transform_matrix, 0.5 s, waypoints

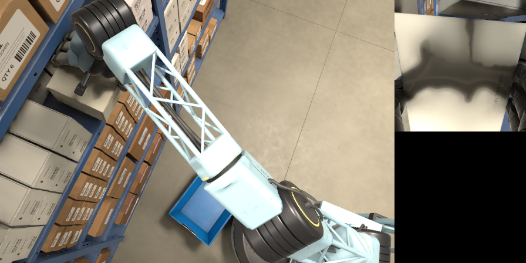R 919 -136 1480, 40 0 -92, 92 0 40, 144, tips 0 -83 178, 30 84 179, 0 84 180, -30 84 180. Camera 547 90 2203, 10 -24 -97, -92 -39 1
matrix: -0.003 0.918 0.397 0.919 1.000 0.002 0.002 -0.136 0.000 0.397 -0.918 1.480; gripper: 0.144; thumb: 0.000 -0.083 0.178; index: 0.030 0.084 0.179; middle: 0.000 0.084 0.180; ring: -0.030 0.084 0.180

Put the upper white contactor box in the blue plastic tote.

matrix: 0.003 0.974 0.225 0.798 1.000 -0.004 0.004 -0.134 0.004 0.225 -0.974 1.481; gripper: 0.129; thumb: 0.000 -0.059 0.182; index: 0.030 0.071 0.182; middle: 0.000 0.072 0.183; ring: -0.030 0.073 0.183
